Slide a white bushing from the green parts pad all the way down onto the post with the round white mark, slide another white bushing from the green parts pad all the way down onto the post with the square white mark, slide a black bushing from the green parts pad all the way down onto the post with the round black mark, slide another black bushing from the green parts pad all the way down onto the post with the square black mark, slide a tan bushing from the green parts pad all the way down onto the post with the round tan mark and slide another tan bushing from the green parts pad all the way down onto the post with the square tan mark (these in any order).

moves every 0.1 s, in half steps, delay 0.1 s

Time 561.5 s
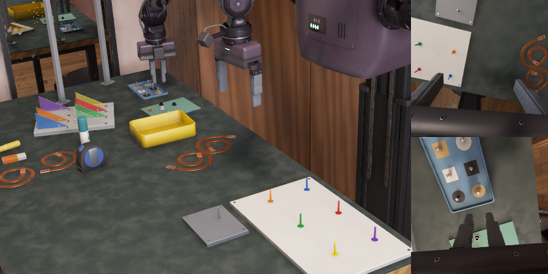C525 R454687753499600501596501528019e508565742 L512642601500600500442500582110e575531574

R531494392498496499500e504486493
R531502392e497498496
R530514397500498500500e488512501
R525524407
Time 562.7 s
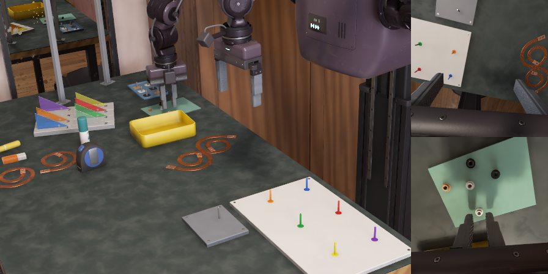C525 R463695718500600500595500531019e506568742 L512642601500600500442500582110e575531574

R501520503
R502522501
R503516499
R503508499
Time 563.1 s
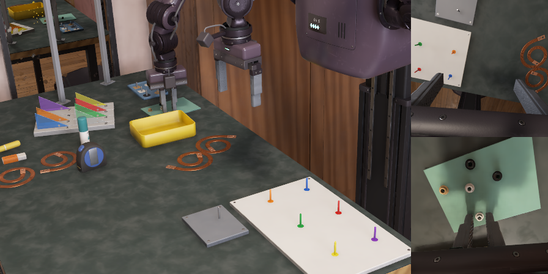C525 R462699719500600500595500531019e505570743 L511642602500600500442500582110e575531574

hold
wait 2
R503498499500500500481
hold
hold
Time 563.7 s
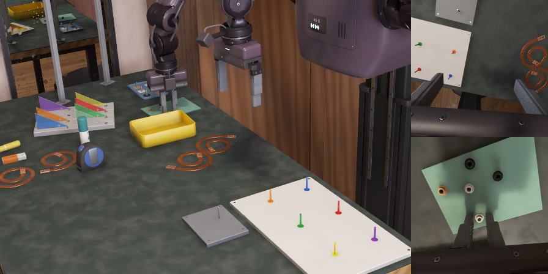C525 R462700719500600500595500531019e504572743 L511642601500600500442500582110e575531574

hold
hold
hold
R502494501
R502486501
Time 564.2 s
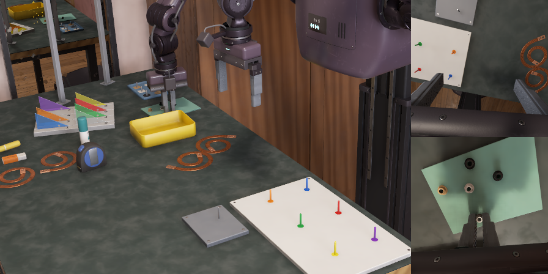C525 R462700719500600500595500531009e504572743 L511642601500600500442500582110e575531574

R503476499
R503466499
R503470499
R503484499
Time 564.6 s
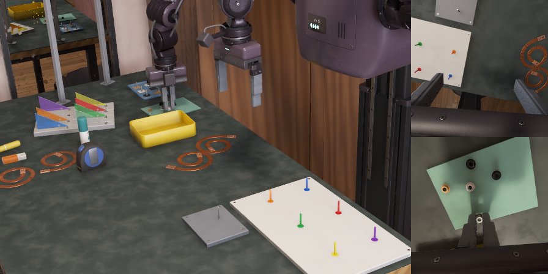C525 R462695719500600500595500531009e506568742 L511642601500600500442500582110e575531574

hold
hold
R496482512
R491466527500502500500
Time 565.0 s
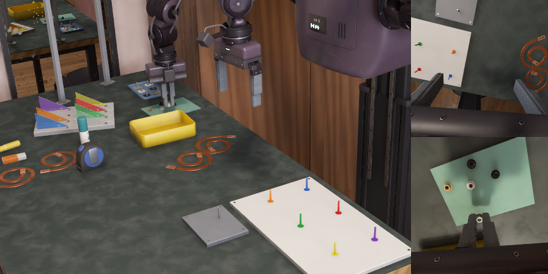C525 R462693719500600500595500531009e507567742 L511642601500600500442500582110e575531574

R478464552
R465472572
R458482586500502500500
R456492590
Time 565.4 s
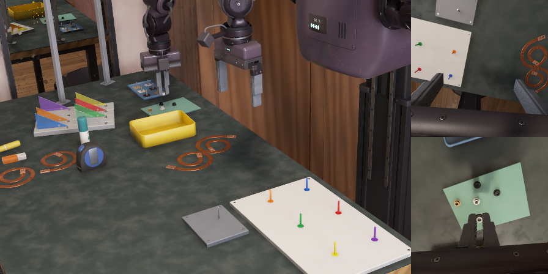C525 R457687729500600500595500530009e509562741 L512642601500600500442500582110e575531574

R456496590501502503500
R456498590501502503500
R458500586
R460504583500502500500
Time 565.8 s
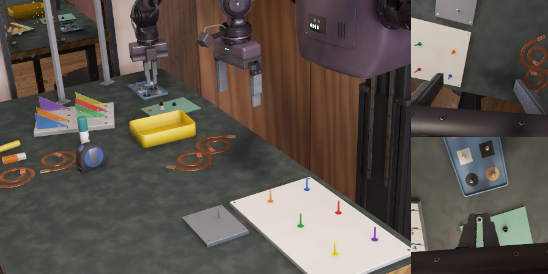C525 R447686749500600500596500528009e506566741 L511642602500600500442500582110e575531574

R465508572
R473514558502502501500
R483520538
R494524520
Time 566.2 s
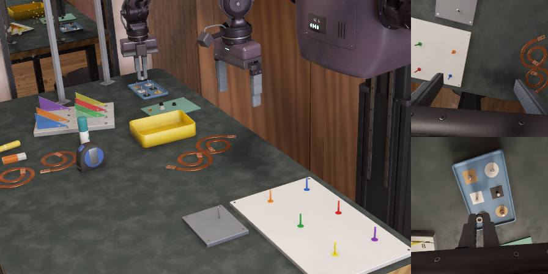C525 R438688765500600499596500527009e500577741 L511642602500600500442500582110e575531574

R501520507
R504512502
R505504498
hold
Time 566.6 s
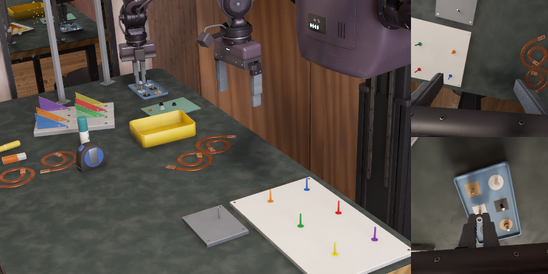C525 R437693768500600500596500527009e498583741 L511642601500600500442500582110e575531574

hold
hold
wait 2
R507496499
R508496497
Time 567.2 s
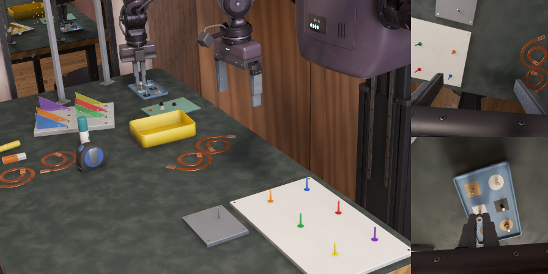C525 R437693768500600500596500527009e498583741 L511642601500600500442500582110e575531574

hold
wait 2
R506498501
R506502501
R504504500
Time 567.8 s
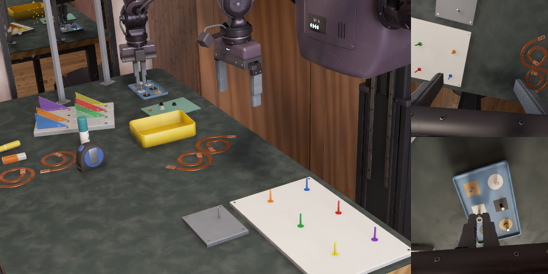C525 R437693768500600500596500527009e499582741 L511642601500600500442500582110e575531574

R505506498
R505506498
R505508498
R504508500
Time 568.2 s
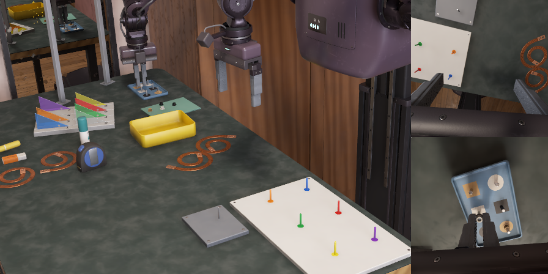C525 R437695768500600500596500527009e498584742 L511642601500600500442500582110e575531574

R505510498
R505508498
R505508498
R505508498
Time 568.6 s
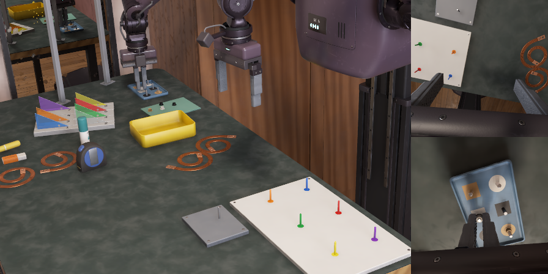C525 R437698768500600500596500527009e498587742 L511642601500600500442500582110e575531574

R507506499
hold
hold
hold
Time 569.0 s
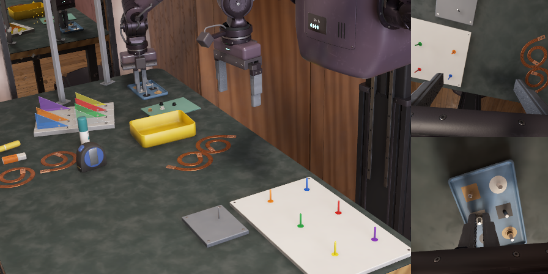C525 R437700768500600500596500527009e498589742 L511642601500600500442500582110e575531574

hold
hold
R507498499
hold
hold
R509498500500500500510
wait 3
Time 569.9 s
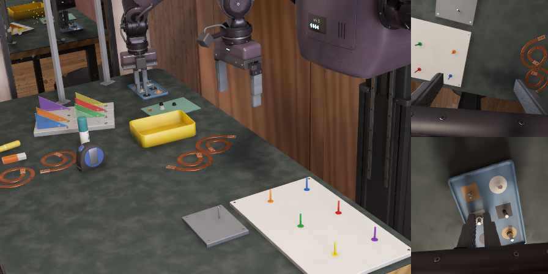C525 R437700768500600500596500527018e498589742 L511642601500600500442500582110e575531574

hold
hold
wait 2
R506494496
hold
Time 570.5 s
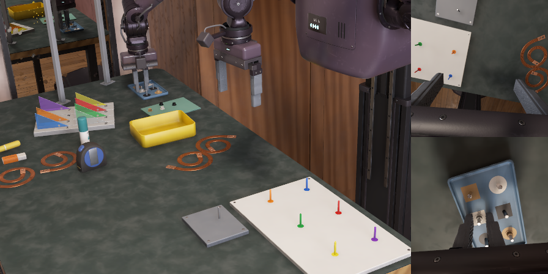C525 R437700768500600500596500527019e498589742 L511642601500600500442500582110e575531574

hold
hold
R505472498
R508448493
R519434467
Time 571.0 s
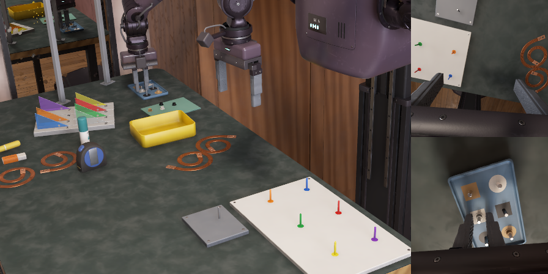C525 R437698768500600500596500527019e498587742 L511642602500600500442500582110e575531574

R537440440500498500500
R547456421
R551478409500498500500
R551494405e518464496
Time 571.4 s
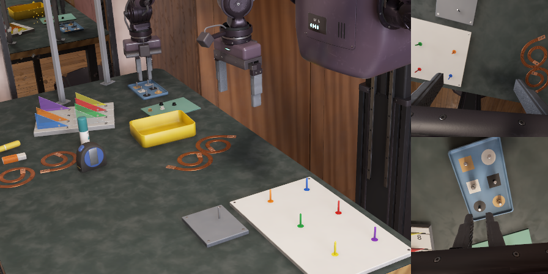C525 R443686757500600500596500528019e504569742 L512642601500600500442500582110e575531574

R549504404498498499500
R547514407498496499500
R544524419
R528534449
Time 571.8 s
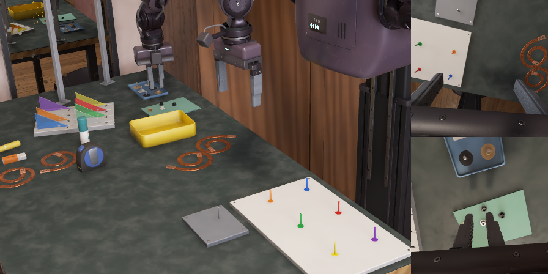C525 R454687736500600500596500530019e508563741 L511642601500600500442500582110e575531574

R513538480
R505526496
hold
hold
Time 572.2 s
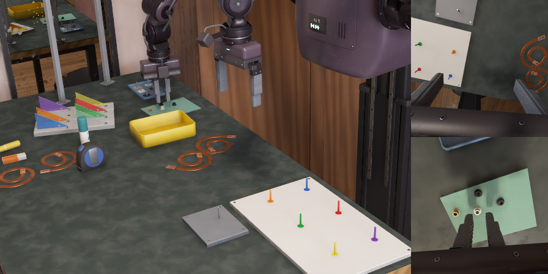C525 R457694729500600500595500530019e506568742 L511642602500600500442500582110e575531574

hold
hold
hold
R500500500
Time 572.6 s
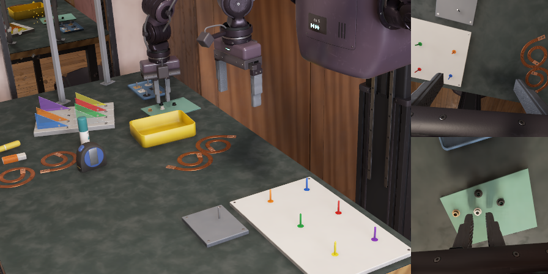C525 R457694729500600500595500530019e506567742 L512642601500600500442500582110e575531574

R497500501
hold
hold
hold
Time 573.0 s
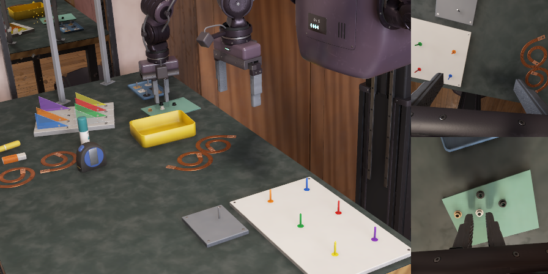C525 R456694729500600500595500530019e506568742 L511642601500600500442500582110e575531574

R503510499
R503522499
R503524499
R502516501
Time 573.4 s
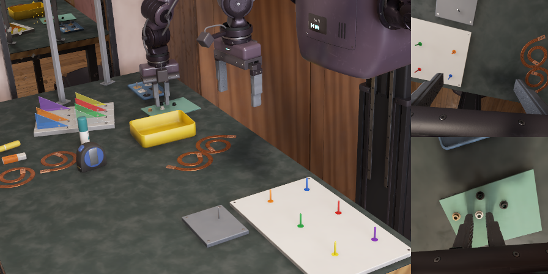C525 R456698729500600500595500530019e505570743 L511642601500600500442500582110e575531574

R502508501
hold
hold
R503498499500500500481
R503498499
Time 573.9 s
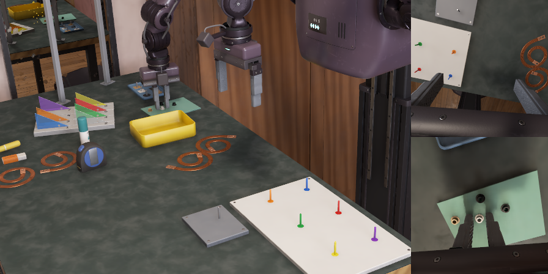C525 R456700729500600500595500530019e504572743 L511642601500600500442500582110e575531574

hold
hold
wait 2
R503496499
R503490499
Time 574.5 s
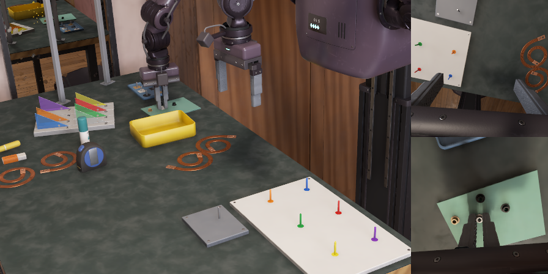C525 R456700729500600500595500530009e504572743 L511642601500600500442500582110e575531574

R503482499
R503470499
R504464500
R504476502
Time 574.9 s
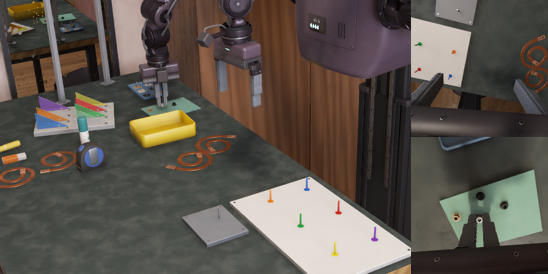C525 R456696729500600500595500530009e505569742 L511642601500600500442500582110e575531574

hold
hold
hold
R499482511
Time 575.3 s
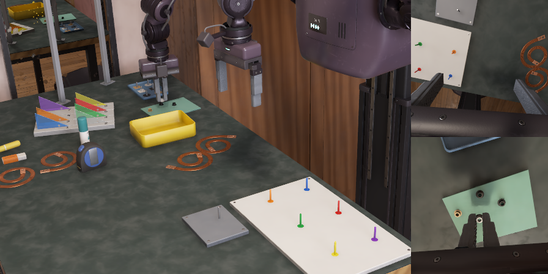C525 R456693730500600500595500530009e506567742 L511642601500600500442500582110e575531574

R495466527
R486464554
R480472578
R477484594500502500500
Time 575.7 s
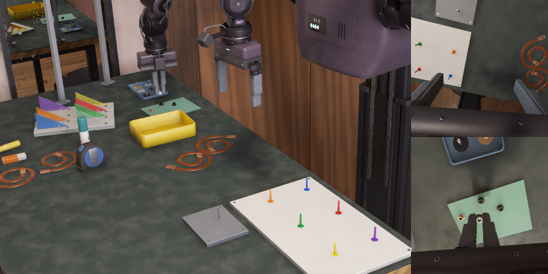C525 R454688736500600500595500530009e508564742 L512642601500600500442500582110e575531574

R475492597
R475496597502502501500
R476496595502502501500
R475500593
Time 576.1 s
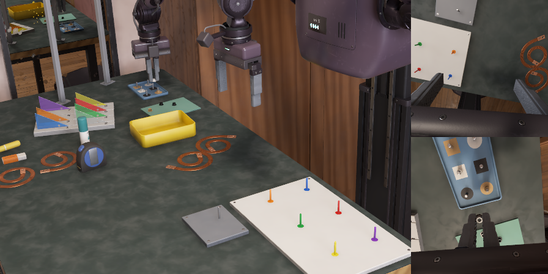C525 R448686757500600500596500529009e506566742 L511642602500600500442500582110e575531574

R477504589502502501500
R481508576
R484514562
R491520540
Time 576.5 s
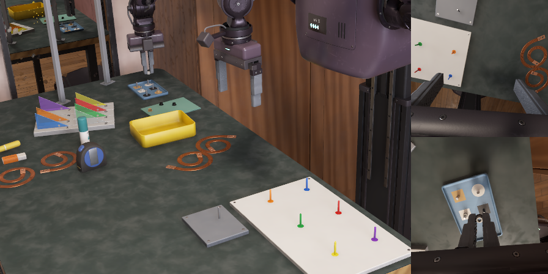C525 R443688776500600500596500528009e501576742 L511642601500600500442500582110e575531574

R498524521499502502500
R503520508
R506512501
R508504497502500501500
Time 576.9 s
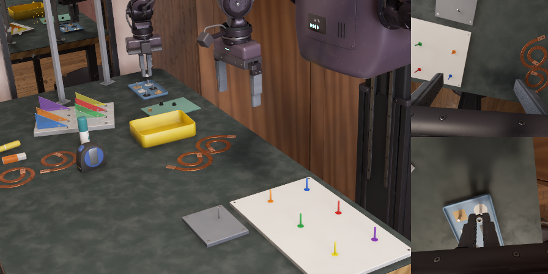C525 R441693782500600499596500527009e499585742 L511642601500600500442500582110e575531574

hold
hold
hold
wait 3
R509496496
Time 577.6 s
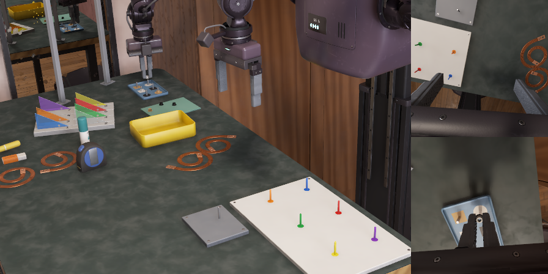C525 R441694782500600500596500527009e499586742 L511642601500600500442500582110e575531574

hold
hold
hold
hold
R506498501
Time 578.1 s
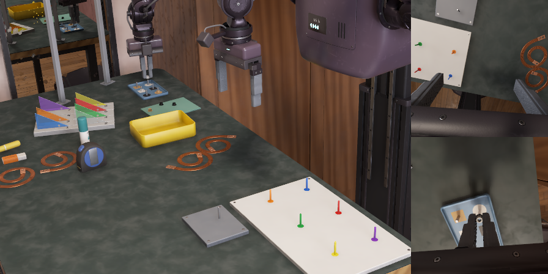C525 R441694782500600500596500527009e499585742 L511642601500600500442500582110e575531574

R505498503
R506500501
R505502498
R505504498
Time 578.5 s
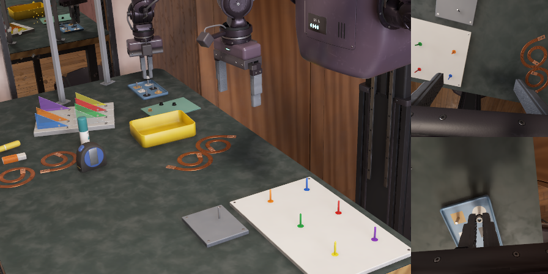C525 R441694782500600500596500527009e499586742 L511642601500600500442500582110e575531574

R506504496
R506506496
R506508496
R507510499
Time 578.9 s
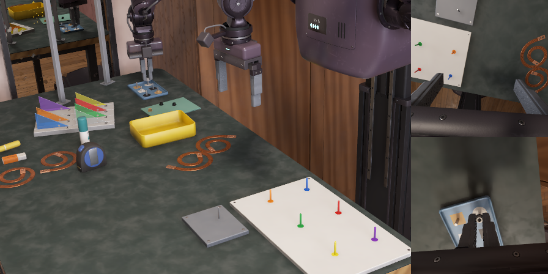C525 R441696782500600500596500527009e499587742 L511642601500600500442500582110e575531574

R505508498
R505506498
R505506498
R508508497
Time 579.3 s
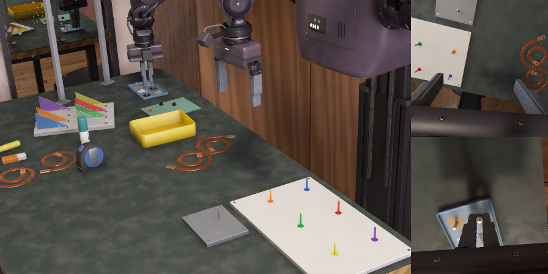C525 R441699782500600500596500527009e498590742 L511642601500600500442500582110e575531574

R508506497
hold
hold
hold
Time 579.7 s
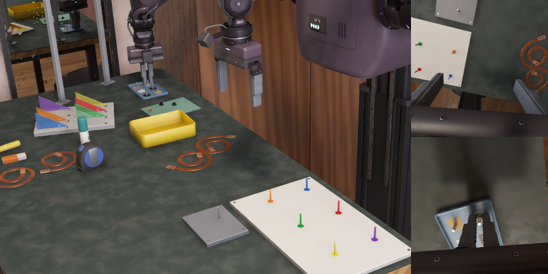C525 R441700782500600500596500527009e498592742 L512642601500600500442500582110e575531574

R505496498
hold
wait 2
R508496497500500500510
R508496497500500500509
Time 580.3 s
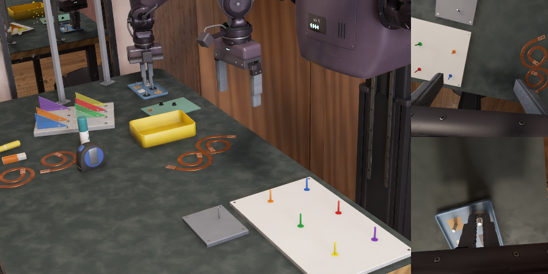C525 R441700782500600500596500527009e498592742 L511642601500600500442500582110e575531574

hold
hold
hold
hold
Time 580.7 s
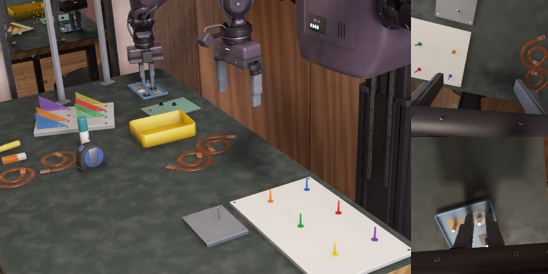C525 R441700782500600500596500527018e498592742 L511642601500600500442500582110e575531574

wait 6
R507474495
R508454493
R510442471
R517442441500498500500
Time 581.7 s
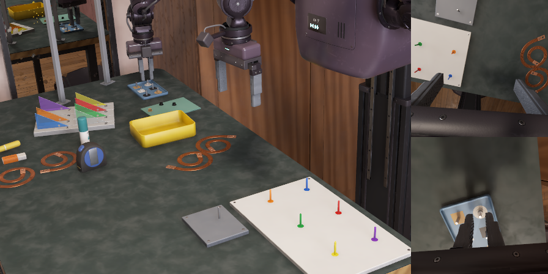C525 R441694781500600500596500527018e499587742 L511642602500600500442500582110e575531574

R518452417
R517472401
R515488391498498499500
R515494391
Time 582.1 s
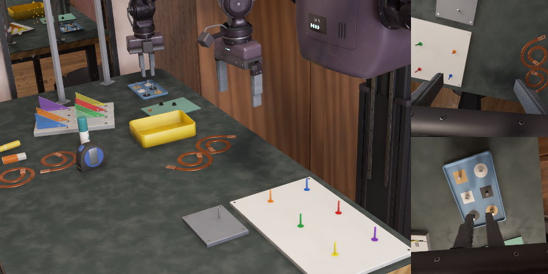C525 R444686762499600500596501528018e504571742 L512642601500600500442500582110e575531574

R514498393500498500500
R514502393500498500500
R514510395
R513520401498498499500e483522498
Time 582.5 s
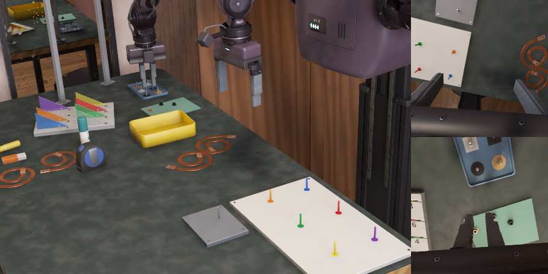C525 R447686739499600500596501529018e506567742 L511642601500600500442500582110e575531574

R510532431
R507538468500498500500
R503528490
R503510499
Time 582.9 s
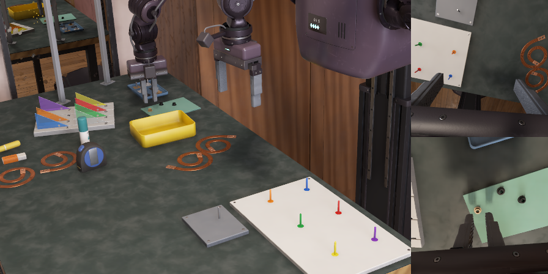C525 R448693726500600500595500530018e503573742 L511642601500600500442500582110e575531574

hold
hold
R503498499
hold
